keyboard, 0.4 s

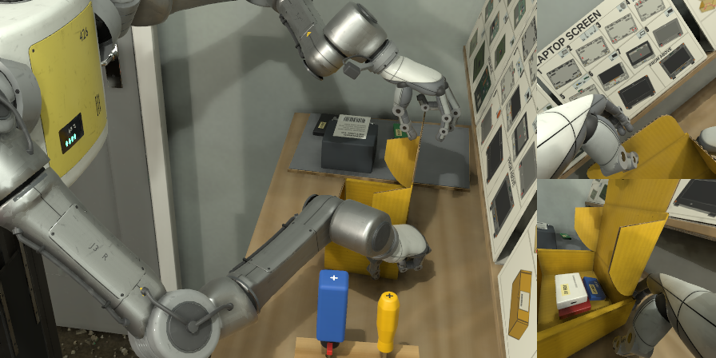R 222 843 1042, -6 94 34, 91 -9 41, 55, tips 13 16 134, 25 86 135, 6 87 135, -11 44 71. L 283 614 1140, 21 98 -5, -94 21 26, 35, tips 14 -23 134, 26 -73 135, 7 -76 135, -11 -44 71. Base. Camera 880, 0 53 85, 100 1 0

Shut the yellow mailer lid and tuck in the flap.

R> x1 L> x10 thumb 1 -4 0 index 0 6 0 middle 0 5 0
